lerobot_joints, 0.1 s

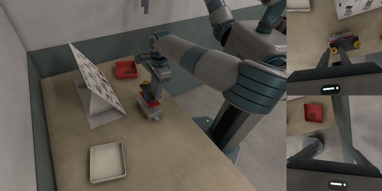R joints -18 131 26 87 128 -94 14, 521 -501 346, 0 0 -100, 0 -100 0, 128. L joints 117 29 -108 106 112 -80 85, 557 108 160, 0 0 -100, 22 -98 0, 38. Torso joints 630. Base. Camera 705 638 694, -12 -70 -71, -99 15 2
{"right_j1.pos": -17.7, "right_j2.pos": 130.8, "right_j3.pos": 25.6, "right_j4.pos": 86.8, "right_j5.pos": 128.4, "right_j6.pos": -94.1, "right_j7.pos": 13.8, "right_grip.pos": 100, "left_j1.pos": 117.3, "left_j2.pos": 28.6, "left_j3.pos": -107.5, "left_j4.pos": 106.5, "left_j5.pos": 111.8, "left_j6.pos": -80.3, "left_j7.pos": 85.0, "left_grip.pos": 30, "t1.pos": 629.6, "forward.pos": 0.0, "left.pos": 0.0, "turn_left.pos": 0.0}

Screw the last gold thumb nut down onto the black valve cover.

{"right_j1.pos": -17.6, "right_j2.pos": 130.8, "right_j3.pos": 25.6, "right_j4.pos": 86.7, "right_j5.pos": 128.4, "right_j6.pos": -94.1, "right_j7.pos": 13.8, "right_grip.pos": 100, "left_j1.pos": 121.4, "left_j2.pos": 27.6, "left_j3.pos": -112.9, "left_j4.pos": 106.8, "left_j5.pos": 114.5, "left_j6.pos": -76.1, "left_j7.pos": 123.8, "left_grip.pos": 30, "t1.pos": 629.5, "forward.pos": 0.0, "left.pos": -0.1, "turn_left.pos": 0.0}
